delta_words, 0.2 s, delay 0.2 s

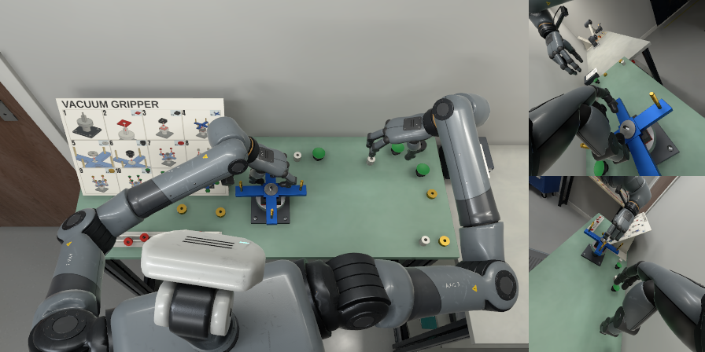R 320 935 536, 0 100 3, -98 -1 20, 73, tips 17 4 124, 28 93 125, 6 94 125, -13 40 67. L 22 997 482, 1 100 -1, -100 1 -1, 23, tips 17 -19 108, 26 -74 109, 6 -43 75, -13 -40 66. Camera 1141, 0 89 45, 100 0 0

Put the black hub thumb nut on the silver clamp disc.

R right 88 down 39 away 37 tipaway 7 cw 8 close 21t500509500i499488500m500488500r500500500 L left 43 up 33 near 12 ccw 2 open 1t500500500i500500500m500500500r500500500
